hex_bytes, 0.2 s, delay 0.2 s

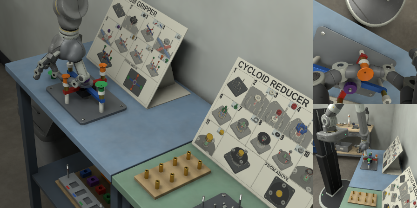R -252 869 1429, -10 99 5, -87 -12 48, 10, tips 0 -18 155, 30 96 176, 0 15 159, -30 108 170. Camera 962, 3 55 83, 100 -5 0

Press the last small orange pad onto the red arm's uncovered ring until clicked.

8008097B8800800800FFF8008008008007F08018008008008007D980E
